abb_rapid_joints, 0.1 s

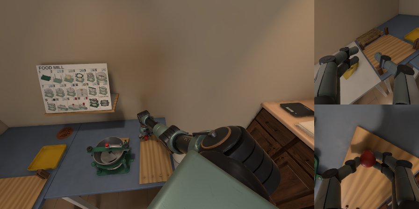R joints 33 18 39 16 -74 89, 548 -423 54, 0 0 -100, -24 -97 0, 22, tips 0 -19 145, 12 21 146, -12 19 146. L joints -18 11 128 -31 -52 108, 508 367 331, 84 43 -34, 29 -87 -39, 32, tips 0 25 145, 12 -24 147, -12 -24 147. Torso joints 892. Base. Head -48 40. Camera 110 -64 863, 51 -57 -64, -75 -66 0
T_ROB_R: MoveAbsJ [33.1,18.4,39.3,15.9,-74.0,89.2], vmax, fine, tool0;
T_ROB_R: g_MoveTo 21.9;
T_ROB_R: Set_thumb [0.0,-18.9,144.5];
T_ROB_R: Set_index [11.5,21.2,146.4];
T_ROB_R: Set_middle [-11.5,19.1,146.0];
T_ROB_L: MoveAbsJ [-17.5,11.0,127.9,-31.4,-51.7,108.4], vmax, fine, tool0;
T_ROB_L: g_MoveTo 32.2;
T_ROB_L: Set_thumb [0.0,25.1,145.4];
T_ROB_L: Set_index [11.5,-24.4,147.0];
T_ROB_L: Set_middle [-11.5,-24.0,146.7];
Set_torso [891.6];
Set_base [0.0,0.0,0.0];
Set_head [-48.4,40.0];

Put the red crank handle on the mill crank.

T_ROB_R: MoveAbsJ [32.5,18.6,40.9,16.1,-75.1,89.5], vmax, fine, tool0;
T_ROB_R: g_MoveTo 7.2;
T_ROB_R: Set_thumb [0.0,10.6,128.3];
T_ROB_R: Set_index [11.5,-5.9,135.5];
T_ROB_R: Set_middle [-11.5,-5.9,136.0];
T_ROB_L: g_MoveTo 32.8;
T_ROB_L: Set_thumb [0.0,25.7,145.3];
T_ROB_L: Set_index [11.5,-24.5,147.0];
T_ROB_L: Set_middle [-11.5,-24.8,146.7];
